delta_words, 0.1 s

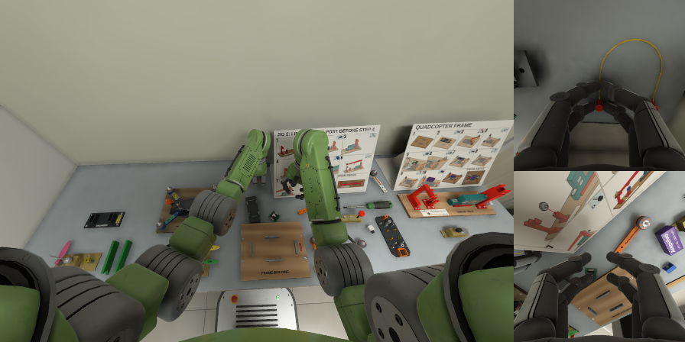R 148 619 361, 0 100 0, 82 0 -57, 21, tips 18 -19 146, 18 19 147, -18 19 147, -18 -19 146. L 6 727 479, 0 100 0, -10 0 100, 0, tips 18 8 146, 18 -5 146, -18 -13 146, -18 14 146. Base. Head -2 54. Camera 744, 0 81 59, 100 0 0

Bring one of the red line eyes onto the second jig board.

R right 0 tipaway 0 open 1t500500500i500500500m500500500r500500500 L left 1 up 9t500497499i500504498m500505498r500496498 B500500500
